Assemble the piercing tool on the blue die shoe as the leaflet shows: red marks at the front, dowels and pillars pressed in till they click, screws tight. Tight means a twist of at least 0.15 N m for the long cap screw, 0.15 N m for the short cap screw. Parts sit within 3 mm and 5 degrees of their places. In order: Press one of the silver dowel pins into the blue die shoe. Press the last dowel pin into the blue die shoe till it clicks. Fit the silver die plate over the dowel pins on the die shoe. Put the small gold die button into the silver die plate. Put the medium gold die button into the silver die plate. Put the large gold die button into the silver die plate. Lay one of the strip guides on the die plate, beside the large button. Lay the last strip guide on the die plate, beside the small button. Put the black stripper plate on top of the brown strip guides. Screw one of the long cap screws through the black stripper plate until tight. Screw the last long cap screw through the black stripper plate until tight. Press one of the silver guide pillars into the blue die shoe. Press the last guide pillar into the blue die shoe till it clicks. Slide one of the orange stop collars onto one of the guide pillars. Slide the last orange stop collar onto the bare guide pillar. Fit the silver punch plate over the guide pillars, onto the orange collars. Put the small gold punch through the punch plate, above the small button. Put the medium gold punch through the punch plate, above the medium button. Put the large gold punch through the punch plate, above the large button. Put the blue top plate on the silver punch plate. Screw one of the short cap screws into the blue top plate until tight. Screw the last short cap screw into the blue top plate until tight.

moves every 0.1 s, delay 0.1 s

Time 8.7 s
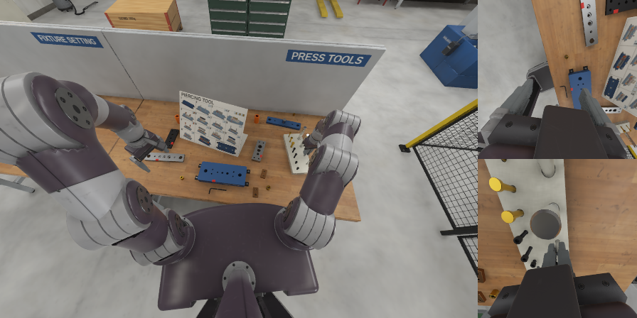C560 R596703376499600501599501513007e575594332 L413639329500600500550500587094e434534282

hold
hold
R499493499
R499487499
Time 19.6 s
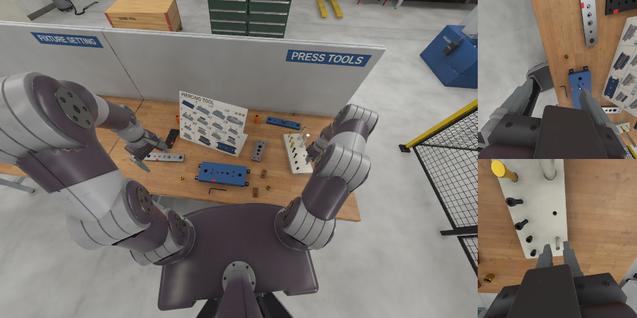C560 R597699361500600500599500513025e577584326 L413639329500600500550500587094e434534283

R499506499
hold
hold
R500499499500500501476
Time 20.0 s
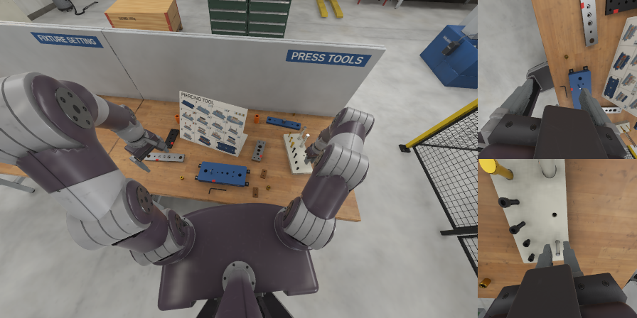C560 R597703361500600500599500513025e577587327 L413639329500600500550500587094e434534282

hold
hold
hold
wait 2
R499493499
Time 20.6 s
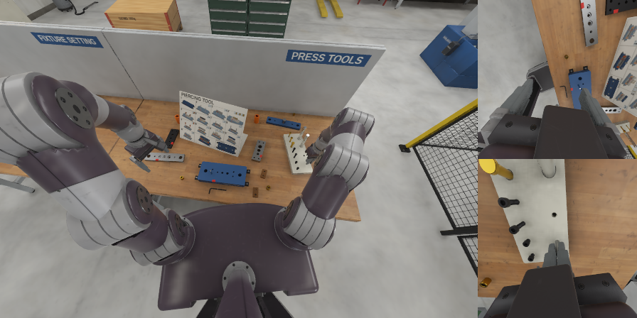C560 R597703361499600500599501513007e578587327 L413639329500600500550500587094e434534283

R499487499
R499483499
R496482498
R485477496
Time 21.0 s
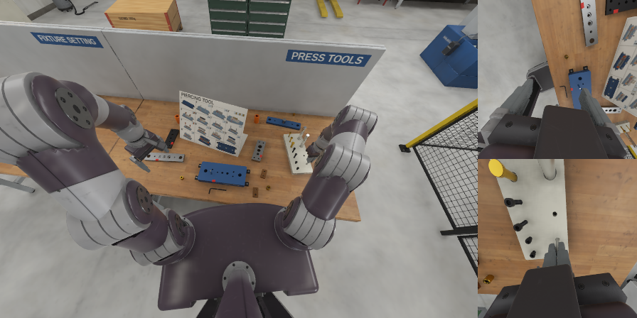C560 R597699361499600500599501513007e577584326 L413639329500600500550500587094e434534282

R472473494
R455476490500499500500
R442481488
R435489487499499500500
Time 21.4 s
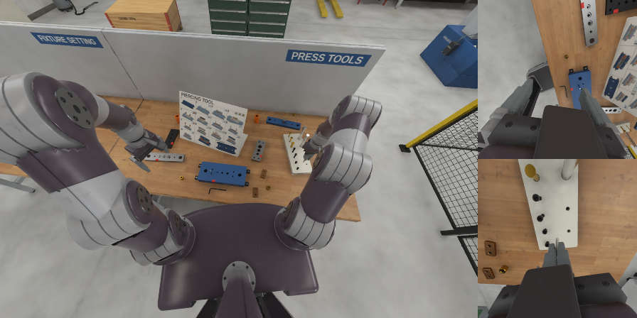C560 R585689359500600501599500514007e569573324 L413639329500600500550500587094e434534283

R433496487499498501500
R432500486
R433500486
R432500486500499501500
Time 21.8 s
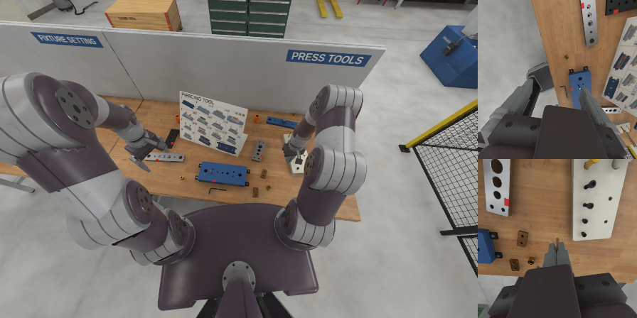C560 R558686354501600500599499516007e552566324 L413639329500600500550500587094e434534283

R432499486500498501500
R432499486499498502500
R432500486
R432500486500499502500
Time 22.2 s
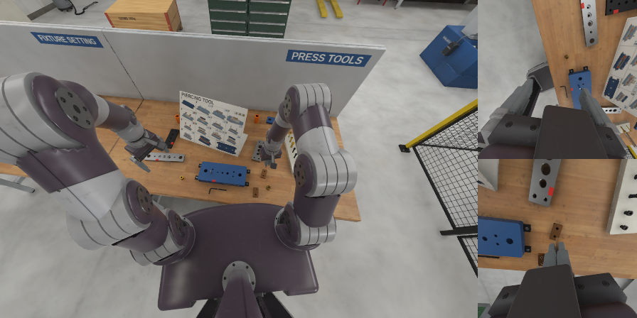C560 R530686349501600500598499518007e533564322 L413639329500600500550500587094e434534283

R433501486500498501500
R437506487
R442511488499499502500
R456513491
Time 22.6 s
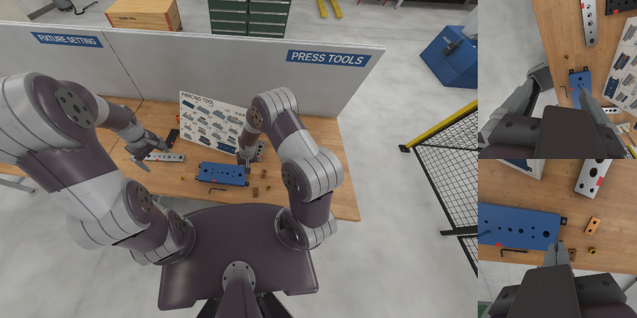C560 R502687344501600500598499520007e514566319 L413639329500600500550500587094e435534283

R470512493
R484508496500499501500
R493503498
hold
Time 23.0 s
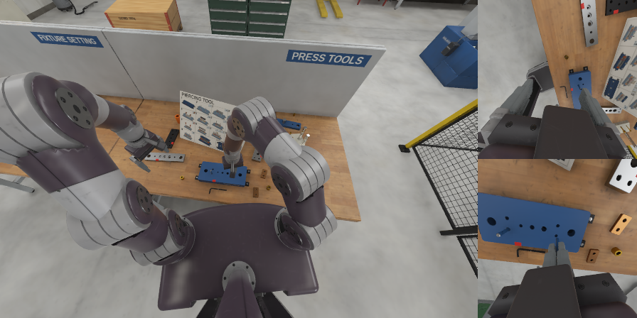C560 R488692341500600499598500521007e505571317 L413639329500600500550500587094e435534283

hold
hold
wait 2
R502500499
R503500499
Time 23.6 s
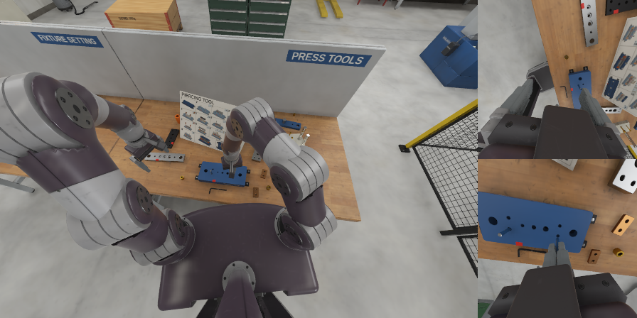C560 R487692341500600499598500521007e504571317 L413639329500600500550500587094e435534283

hold
hold
hold
R500504499
R500510499
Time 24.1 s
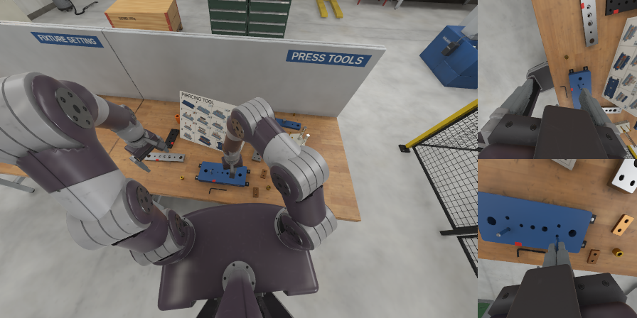C560 R488693341500600499598500521007e505571318 L413639329500600500550500587094e435534283

R500511500
R501511499
R501513499
R501516499
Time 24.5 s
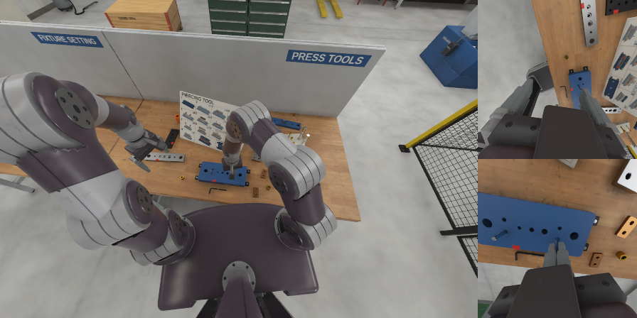C560 R488697341500600499598500521007e503575319 L413639329500600500550500587094e435534283

R500514500
R500511500
R501509500
hold
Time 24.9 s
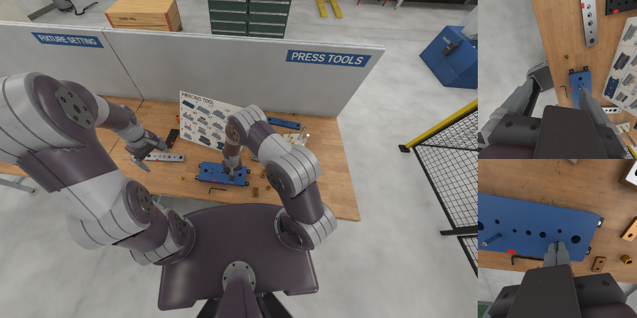C560 R487702341500600499598500521007e502580321 L413639329500600500550500587094e434534283

hold
R501500500
R501498500
hold
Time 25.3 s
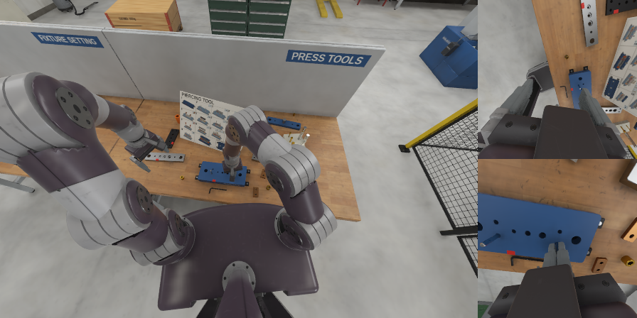C560 R488703341500600499598500521007e502580321 L413639329500600500550500587094e434534283

R500497500
hold
hold
R500498500501500500510
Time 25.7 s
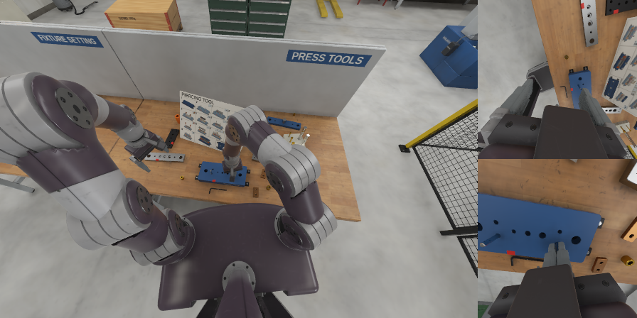C560 R488703341500600499598500521007e502580321 L413639329500600500550500587094e435534283

hold
R501497498500500500500
R502490498
R503483499500501500540
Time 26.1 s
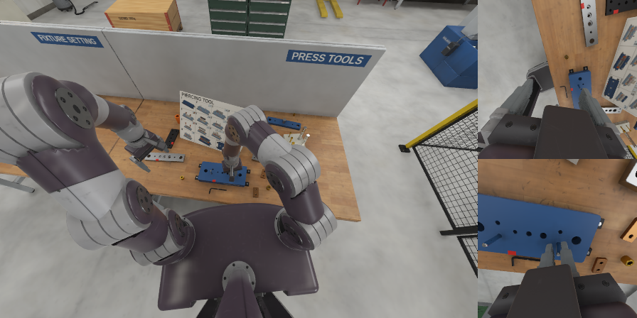C560 R487702341500600499598500521017e502579320 L413639329500600500550500587094e435534283

R505483504500502500540
R510488510500503500532
R521496523500507500500
R531502536500512500500
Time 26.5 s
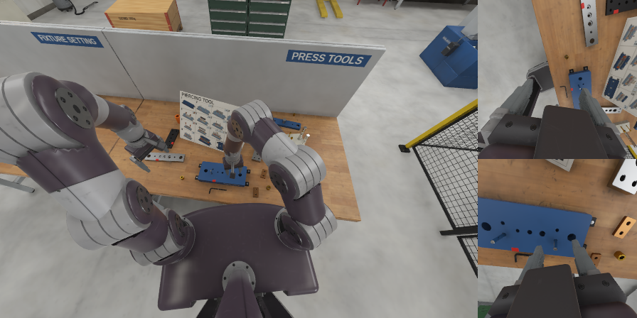C560 R489696343500600499598500519071e505574320 L413639329500600500550500587094e435534283

R540506545500515500500
R543507548501515500500
R544507550501516500500
R544506550501516499500
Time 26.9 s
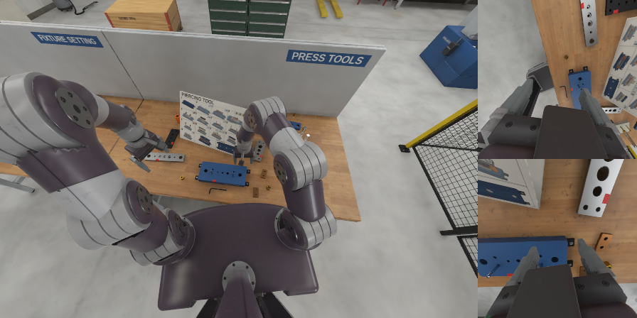C560 R504698361499600499600501499079e517579329 L413639329500600500550500587094e434534282

R542506547501515499500
R538506543501514499500
R530505534501511499500
R522503524502508499500
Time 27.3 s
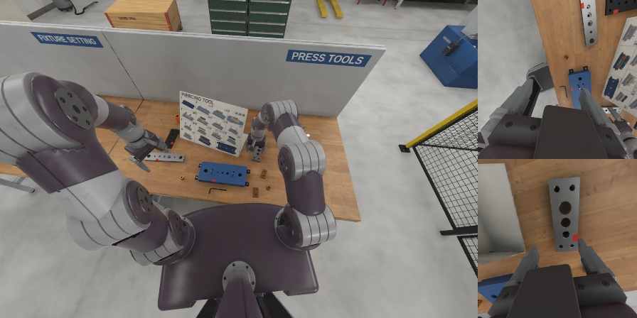C560 R521701381499600499597500477079e529589338 L413639329500600500550500587094e434534282

R512501513
R505499505501502500500
hold
hold
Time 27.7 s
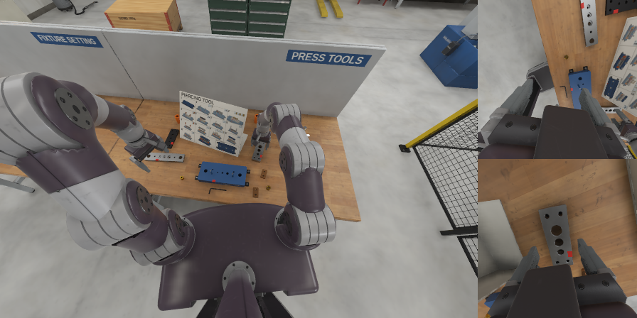C560 R527702388500600500595500470079e533594340 L413639328500600500550500587094e434534282

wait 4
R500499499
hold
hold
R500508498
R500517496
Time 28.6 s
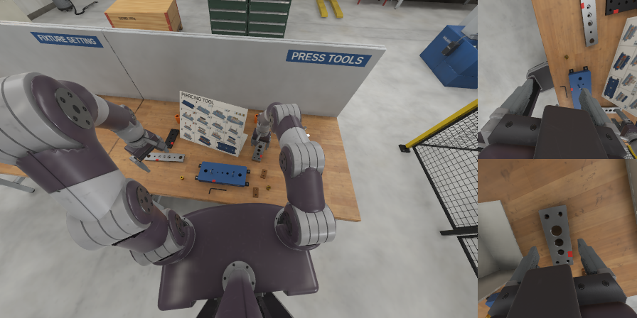C560 R527702388500600500595500469079e533594340 L413639328500600500550500587094e434534282

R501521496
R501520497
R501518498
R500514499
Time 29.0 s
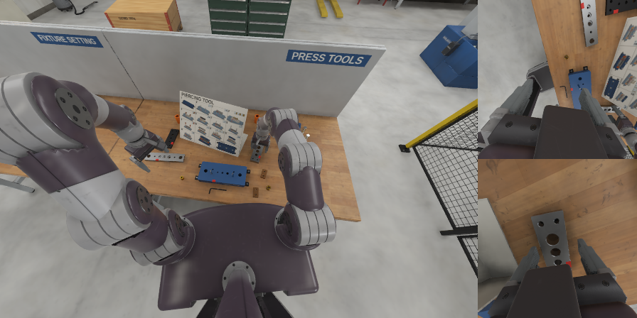C560 R527710387500600500595500469079e533600341 L413639328500600500550500587094e434534282

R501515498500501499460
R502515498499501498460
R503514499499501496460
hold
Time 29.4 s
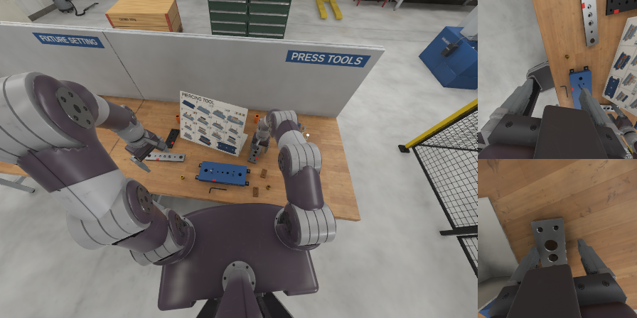C560 R527711389496600501595504469079e534601343 L413639329500600500550500587094e435534285

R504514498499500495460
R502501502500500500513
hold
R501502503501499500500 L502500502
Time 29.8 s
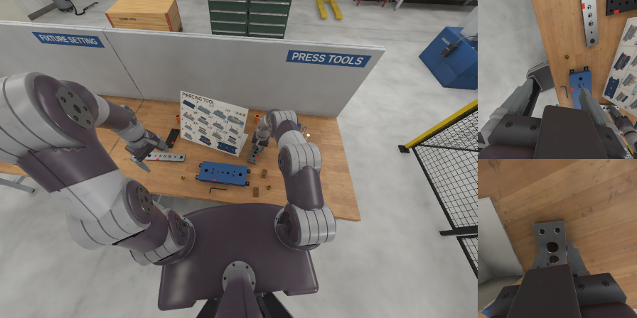C560 R527710389497600501595503469039e534601343 L413639329500600500550500587094e435534284

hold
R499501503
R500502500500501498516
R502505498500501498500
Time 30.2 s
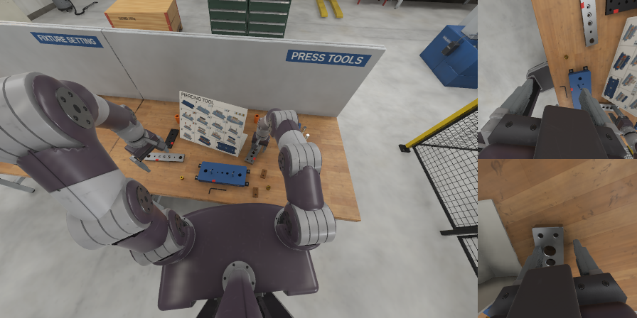C560 R526710388496600501595504470062e533601341 L413640329500600500550500587094e434534283

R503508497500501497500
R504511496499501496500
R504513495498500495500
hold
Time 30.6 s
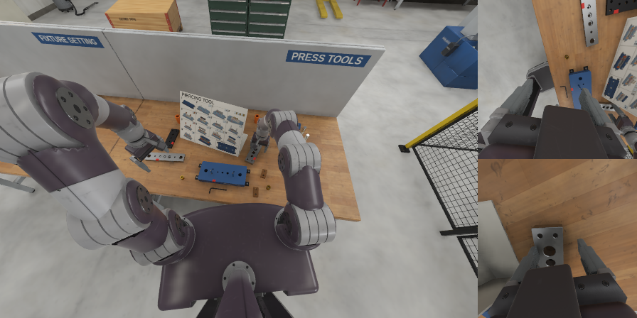C560 R527710390497600502595503469078e533602343 L413640329500600500550500587094e435534284

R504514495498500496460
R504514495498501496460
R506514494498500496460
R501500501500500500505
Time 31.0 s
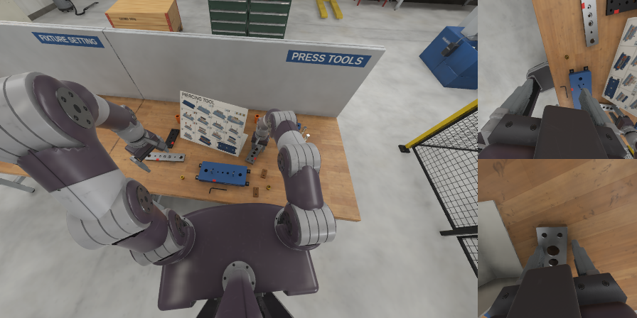C560 R526710390497600501595503469044e534602342 L413640329500600500550500587094e435534284

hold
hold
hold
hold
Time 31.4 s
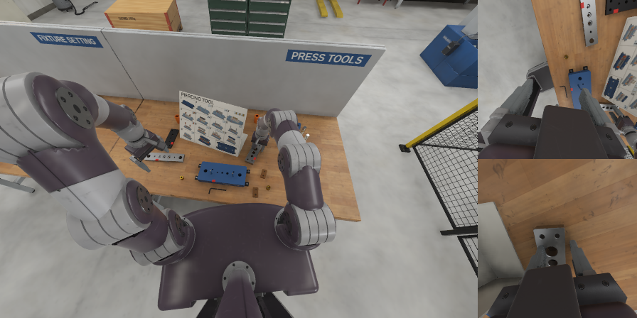C560 R525710389496600501595504469049e533601341 L413639329500600500550500587094e434534283

R500494499
R499488497500500500529
R493483492500503499500
R487484485500507498500
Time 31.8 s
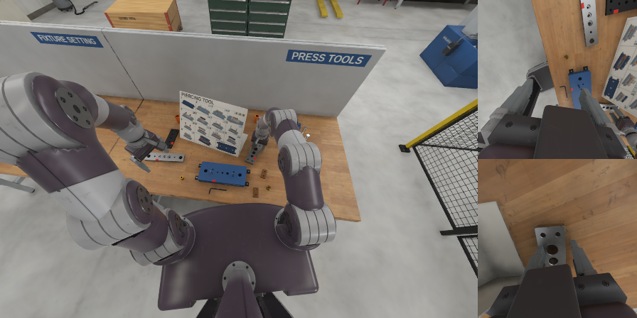C560 R525707388497600501595503468078e532597340 L413640328500600500550500587094e434534282

R485486483499508498500
R488489485499507498500
R493494491
R497498496
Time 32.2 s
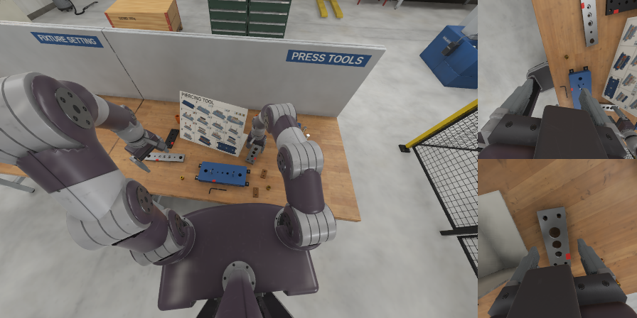C560 R520702383500600501591500459078e528591338 L413640329500600500550500587094e435534283

R500499499499501500500
hold
R501499499500500500500
hold
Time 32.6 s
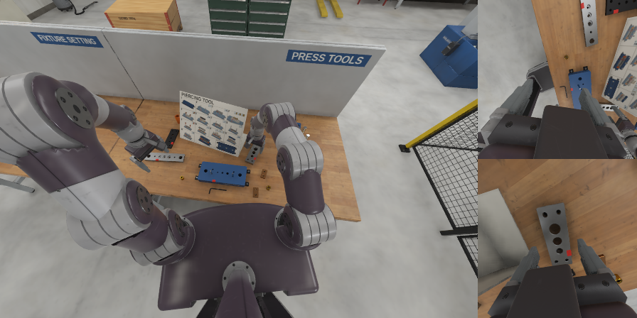C560 R519702382501600500590500457078e527591338 L413640329500600500550500587094e434534282

R500501499
R500509499
R500517500
R501520500
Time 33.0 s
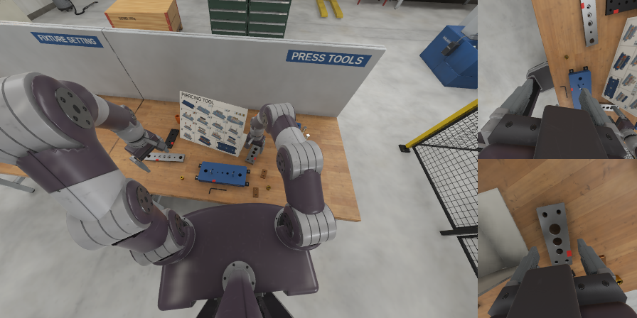C560 R519704382501600500591500458078e527592338 L413640329500600500550500587094e434534283

R501520500
R501518499500500500500
R500513499
R500507499
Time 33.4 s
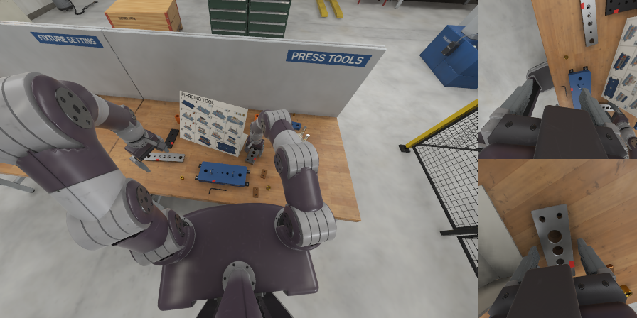C560 R519712382501600500591499458078e527600340 L413640328500600500550500587094e434534282

hold
hold
R501499499500500500460
R501499499500500500460
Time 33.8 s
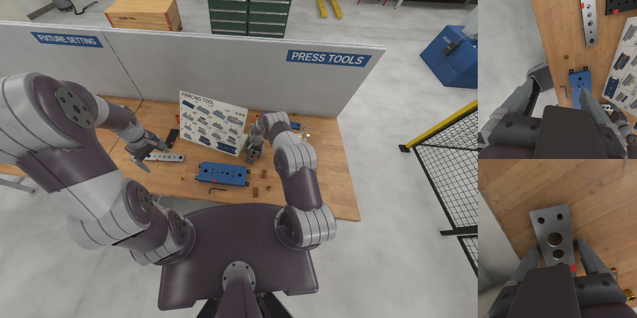C560 R519714383501600500591499458078e527602340 L413640328500600500550500587094e434534282

R500499499500500500460
R500499499500500500490
R500499499500500500490
R500499499500500500490
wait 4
R499491498501501500500
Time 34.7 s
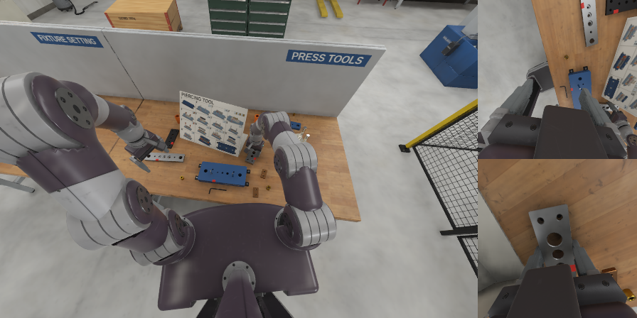C560 R519714382500600500591499457056e527602340 L413640329500600500550500587094e434534282

R496482495501503500500
R487470489501512500500
R477458478500521500500 L500499497
R468456469500527500500
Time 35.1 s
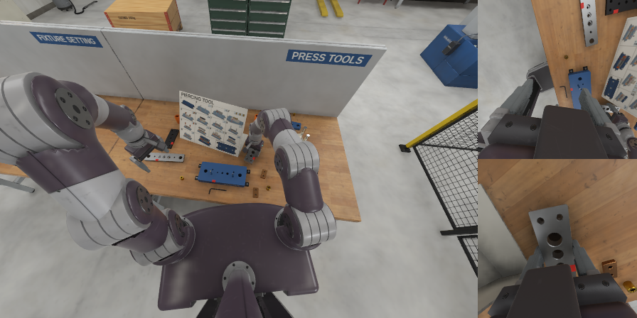C560 R517709379501600500587500450056e525595337 L413640328500600500550500587094e434534281

R463460465500530501500
R460472462499531501500
R458480461500532501500
R456489458500532500500
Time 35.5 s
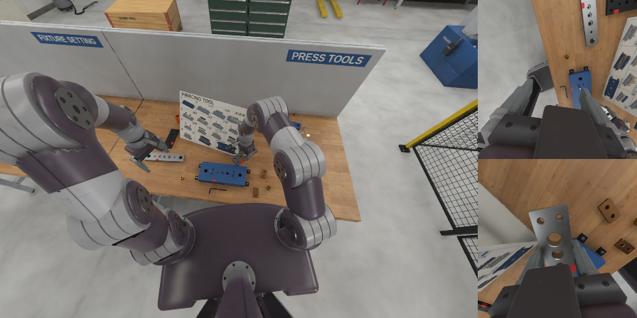C560 R502695366500600500558500418056e516579330 L413640328500600500550500587094e435534282

R454493457500531501500
R454496456499530501500
R457495459500528501500
R466496466500523501500
